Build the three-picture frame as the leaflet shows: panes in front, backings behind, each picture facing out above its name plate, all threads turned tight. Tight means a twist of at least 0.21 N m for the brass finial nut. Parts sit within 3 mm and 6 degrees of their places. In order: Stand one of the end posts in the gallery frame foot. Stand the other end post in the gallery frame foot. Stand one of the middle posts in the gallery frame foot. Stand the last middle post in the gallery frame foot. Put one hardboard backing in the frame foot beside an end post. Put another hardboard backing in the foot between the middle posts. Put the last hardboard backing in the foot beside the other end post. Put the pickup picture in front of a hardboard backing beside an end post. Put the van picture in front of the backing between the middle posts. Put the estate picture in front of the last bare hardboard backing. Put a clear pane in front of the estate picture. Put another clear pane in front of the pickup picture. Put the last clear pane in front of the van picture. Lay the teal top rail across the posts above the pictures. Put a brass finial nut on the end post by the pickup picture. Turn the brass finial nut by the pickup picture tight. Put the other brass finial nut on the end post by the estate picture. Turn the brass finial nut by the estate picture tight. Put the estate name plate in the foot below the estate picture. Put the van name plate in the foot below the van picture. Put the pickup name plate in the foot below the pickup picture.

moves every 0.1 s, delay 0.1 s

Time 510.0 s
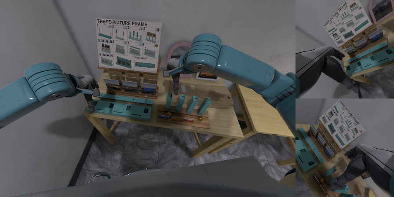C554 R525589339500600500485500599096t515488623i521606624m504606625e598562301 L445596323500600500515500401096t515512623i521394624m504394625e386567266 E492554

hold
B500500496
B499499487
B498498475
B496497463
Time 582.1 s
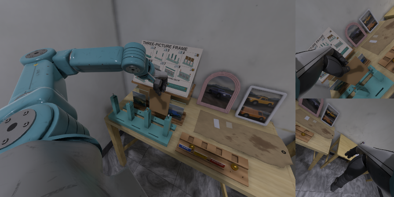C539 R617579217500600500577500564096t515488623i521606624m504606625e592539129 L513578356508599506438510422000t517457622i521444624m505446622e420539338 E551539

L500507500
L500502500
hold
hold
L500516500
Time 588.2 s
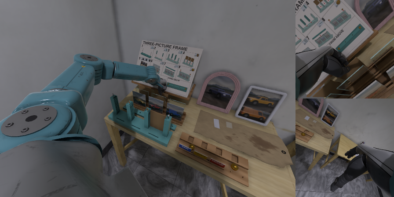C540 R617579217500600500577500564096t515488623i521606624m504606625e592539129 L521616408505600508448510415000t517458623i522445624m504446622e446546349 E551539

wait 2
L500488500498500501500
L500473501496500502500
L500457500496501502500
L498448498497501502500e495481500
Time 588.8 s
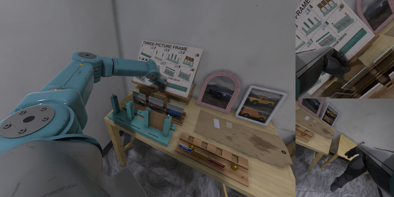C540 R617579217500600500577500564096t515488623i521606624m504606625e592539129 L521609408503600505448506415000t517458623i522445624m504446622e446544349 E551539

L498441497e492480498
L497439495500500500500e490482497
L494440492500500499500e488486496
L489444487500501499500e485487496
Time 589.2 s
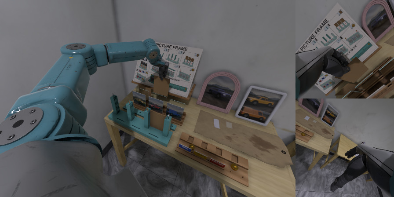C539 R617579217500600500577500564096t515488623i521606624m504606625e592539129 L520584406503600504447505415000t517458623i522445624m504446622e443537348 E551539

L480455476501501499500
L470468466
L462483459500500499500
L459494456
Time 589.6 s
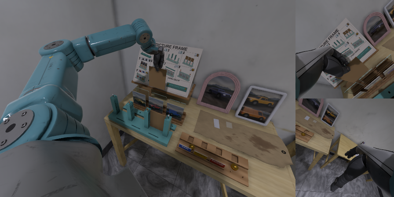C539 R617579217500600500577500564096t515488623i521606624m504606625e592539129 L511567395504600505447507416000t517458623i522445624m504446622e432534344 E551539

L458500454500501500500
L460501456500501500500
L466502462
L473504471499500500500e475514476
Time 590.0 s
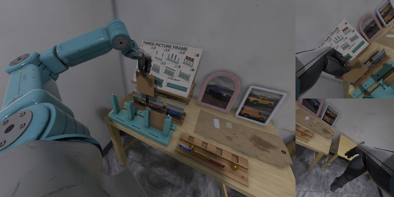C539 R617579217500600500577500564096t515488623i521606624m504606625e592539129 L494566377505600506446508416000t517458623i522445624m504446622e413540333 E551539

L483508481e485512483
L492510490499500500500
L497506496
L499503499
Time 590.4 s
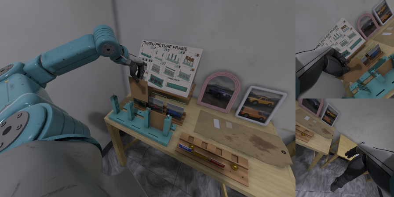C539 R617579217500600500577500564096t515488623i521606624m504606625e592539129 L488569369506600506446508416000t517458623i522445624m504446622e405545325 E551539

hold
hold
hold
L500512501498502501500
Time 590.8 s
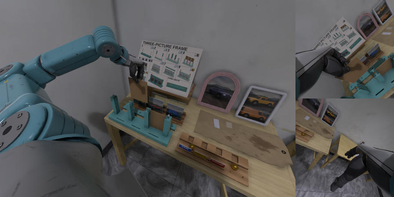C540 R617579217500600500577500564096t515488623i521606624m504606625e592539129 L488569369506600506446508416000t517458623i522445624m504446622e405545325 E551539

L500522501496503502500
L500521501
L500514500499501500500
L500511500
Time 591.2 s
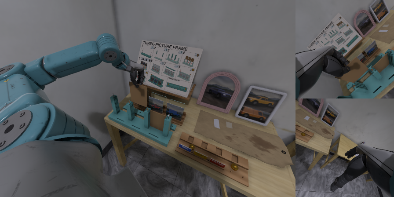C540 R617579217500600500577500564096t515488623i521606624m504606625e592539128 L488577370504600502444504417000t517458623i522445624m504446622e405545325 E551539

L500510500
L500506500
hold
hold
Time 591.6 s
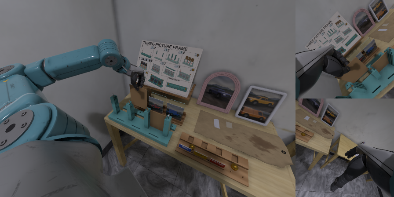C540 R617579217500600500577500564096t515488623i521606624m504606625e592539129 L488580369504600502443504418000t517458623i522445624m504446622e404545324 E551539

L499516500
Re500500499 L499534500e497504496
L500548500e499504497
L501553500e501501500
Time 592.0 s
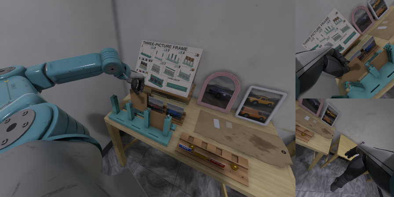C539 R617579217500600500577500564096t515488623i521606624m504606625e592539129 L488589370504600502443504418000t517458623i522445624m504446622e403546323 E551539

L500549500e501500501
L500538500e503501503
L500526499
L500517499
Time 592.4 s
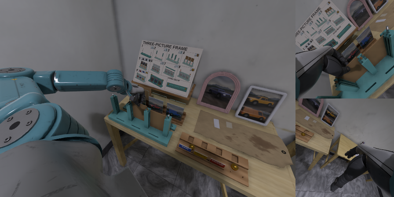C539 R617579217500600500577500564096t515488623i521606624m504606625e592539129 L488607369504600501443504418000t517458623i522445624m504446622e404546324 E551539

L500509500
hold
hold
hold
Lt499506500i500496500m500495501
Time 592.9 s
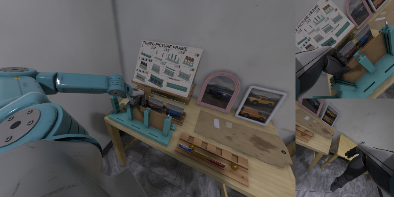C539 R617579217500600500577500564096t515488623i521606624m504606625e592539129 L488611370504600502443504418000t517458623i522445624m504446622e405546324 E551539

Lt500505500i499496500m500495500
Lt500505500i499496500
Lt499508500i500496500m500494501
Lt498510501i500498501m500497502
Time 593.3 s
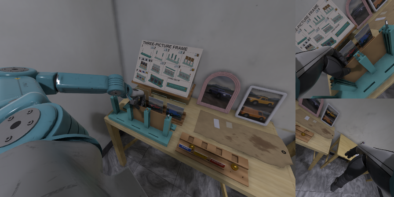C539 R617579217500600500577500564096t515488623i521606624m504606625e592539129 L488611369504600502443504418006t517463623i521441624m504442622e404546324 E551539

Lt497512502i500501501m500500502
Li500503500
Lt498506501i500502500m500502501
Li500500501m500500501
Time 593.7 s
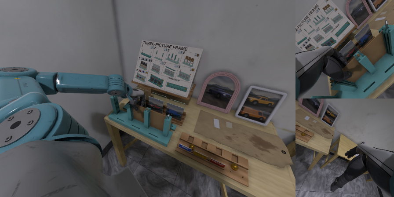C539 R617579217500600500577500564096t515488623i521606624m504606625e592539129 L488611369504600502443504418019t514475624i521441624m504440624e404546324 E551539

Li500500501m500500501
Li500499501
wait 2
L500485501t502492500i500499500m500499500
L501471506501499500500
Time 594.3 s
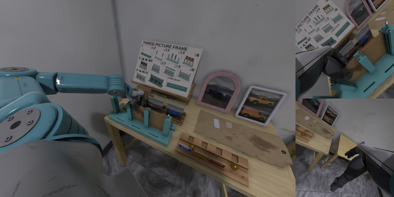C540 R617579217500600500577500564096t515488623i521606624m504606625e592539129 L488610369504600502443504418021t513477624i521440626m504440625e404546324 E551539

L503468524
L506474545501499500500i500501500
L508485560502498500500t501495499i500504499m500502500
L509494565503498499500t500498500i500499500m500499500
